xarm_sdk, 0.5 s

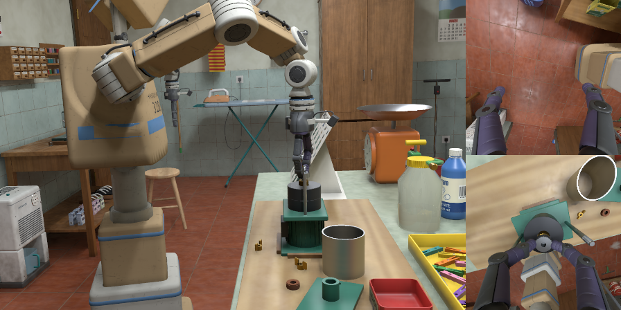R 446 -287 205, 0 0 -100, -55 -83 0, 22, tips 0 -19 145, 0 20 146. L 166 714 231, 0 0 -100, 0 -100 0, 126, tips 0 75 146, 0 -74 147. Base. Camera 117 -1365 470, 14 97 -19, 99 -15 -5
right.set_servo_cartesian([445.7, -286.9, 205.3, 179.8, 0.0, -33.6])
right.set_gripper_position(150)
right.move_thumb(0.0, -19.4, 145.4)
right.move_index(0.0, 19.5, 145.9)
left.set_servo_cartesian([166.3, 713.9, 231.5, 179.9, 0.1, 0.0])
left.set_gripper_position(850)
left.move_thumb(0.0, 74.6, 146.0)
left.move_index(0.0, -74.1, 146.5)
base.move(0.0, 0.0, 0.0)

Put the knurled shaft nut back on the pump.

right.set_servo_cartesian([445.8, -286.9, 200.9, 180.2, 0.1, -50.9])
right.set_gripper_position(45)
right.move_thumb(0.0, -6.0, 141.0)
right.move_index(0.0, -0.6, 137.9)
left.set_servo_cartesian([166.2, 713.9, 231.5, 179.9, 0.1, 0.0])
base.move(0.0, -0.1, 0.0)
